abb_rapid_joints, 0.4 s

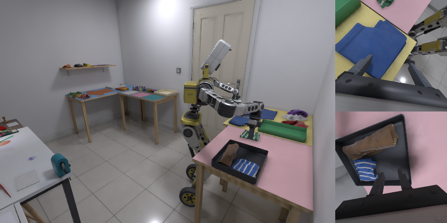R joints 79 63 -89 113 -102 97 -107, 378 -317 893, -10 -22 -97, 37 90 -24, 36. L joints 11 83 -32 109 110 -62 -79, 335 310 850, 1 -55 -84, -100 -2 0, 100. Torso joints 402. Base. Camera 133 -1393 1429, -27 90 -34, 96 28 -2
T_ROB_R: MoveAbsJ [79.2,63.1,-88.9,113.1,-101.8,97.5,-107.0], vmax, fine, tool0;
T_ROB_R: g_MoveTo 36.3;
T_ROB_L: MoveAbsJ [10.8,83.1,-31.7,109.2,110.4,-62.4,-78.6], vmax, fine, tool0;
T_ROB_L: g_MoveTo 100.0;
Set_torso [402.3];
Set_base [0.0,0.0,0.0];

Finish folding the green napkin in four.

T_ROB_R: MoveAbsJ [79.5,51.9,-89.1,112.5,-100.0,94.3,-97.3], vmax, fine, tool0;
T_ROB_L: MoveAbsJ [10.9,83.1,-31.6,109.2,110.5,-62.5,-78.5], vmax, fine, tool0;
Set_torso [401.4];
